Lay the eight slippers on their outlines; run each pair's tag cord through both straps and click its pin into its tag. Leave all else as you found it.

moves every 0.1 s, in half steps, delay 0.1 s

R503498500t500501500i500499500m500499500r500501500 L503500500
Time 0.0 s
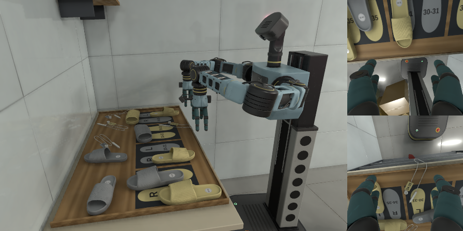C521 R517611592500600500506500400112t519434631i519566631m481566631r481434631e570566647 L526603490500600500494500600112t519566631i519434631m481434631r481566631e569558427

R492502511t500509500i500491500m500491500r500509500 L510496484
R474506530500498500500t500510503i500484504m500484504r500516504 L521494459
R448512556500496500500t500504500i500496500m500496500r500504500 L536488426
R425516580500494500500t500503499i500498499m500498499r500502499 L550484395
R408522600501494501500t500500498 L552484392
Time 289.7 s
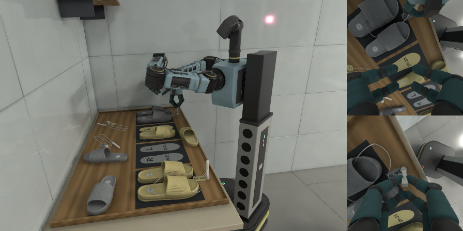C521 R499628621503600498594496465003t519489630i519509631m481505630r481495630e560565666 L476599589500600500594500465023t519519609i519481609m481481609r481519609e477555513

hold
hold
R503504500
R503508500
R503512500
R504512501
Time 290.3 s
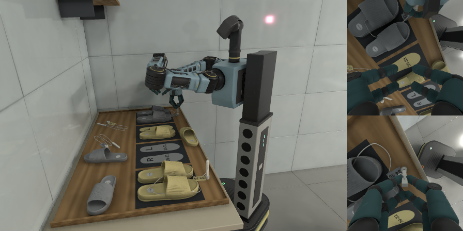C521 R499629621503600498594496465003t519489630i519509631m481505630r481495630e560565666 L476599589500600500594500465023t519519609i519481609m481481609r481519609e477555513

R504514501
R504516501
R503518500
R503518500
R503518500
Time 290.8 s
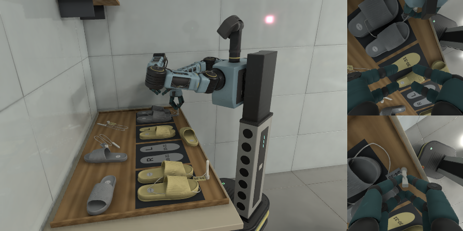C521 R499630621503600499594497465003t519490630i519509631m481505630r481495630e560566666 L477599588500600500594500465023t519519609i519481609m481481609r481519609e477555513

R501514501
hold
hold
R503500500
R503490500
R503482500
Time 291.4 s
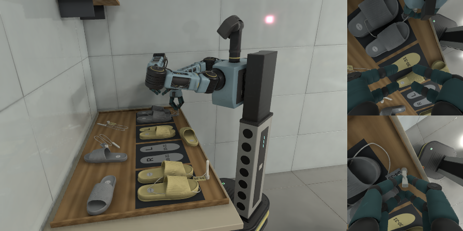C521 R499631621503600499594497466003t519490630i519509631m481505630r481495630e559567665 L476599588500600500594500465023t519519609i519481609m481481609r481519609e477555513

R503476500
R504478499
hold
R503494500
hold
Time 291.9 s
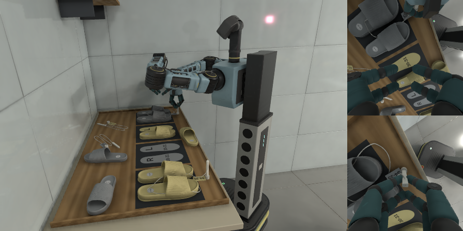C521 R499628620503600498594496465003t519490630i519509631m481505630r481495630e560565666 L476599588500600500594500465023t519519609i519481609m481481609r481519609e477555513

hold
hold
R503506500
R503512500
R503518500
R503518500
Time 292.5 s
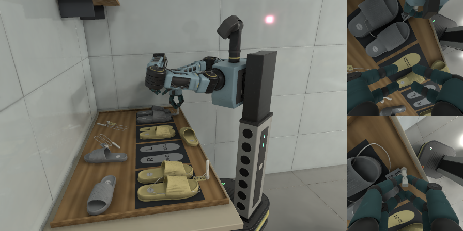C521 R499629621503600498594496465003t519490630i519509631m481505630r481495630e560565666 L476599589500600500594500465023t519519609i519481609m481481609r481519609e477555513

hold
R503506500
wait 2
Rt500512495i500481490m500483491r500517491
Rt500500501i500501500m500499500r500499500
Rt500498500i500502500m500502500r500498500
Rt500496500i500504500m500504500r500496500
